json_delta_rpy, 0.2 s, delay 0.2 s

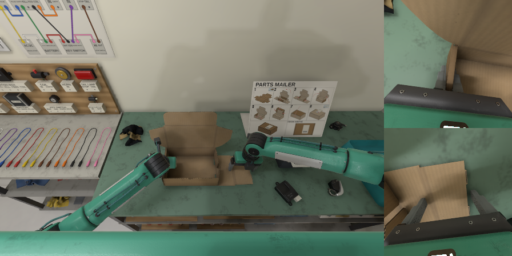R 481 -237 15, 0 5 -100, 0 -100 -5, 99. L 515 122 31, 55 -1 -84, 0 -100 1, 9. Base. Head 0 50. Camera 127 -1 739, 64 0 -77, 0 -100 0

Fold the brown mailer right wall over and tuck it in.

{"right": {"position": {"x": 0.1, "y": 3.1, "z": 0.7}}, "left": {"grip": 0.00}}
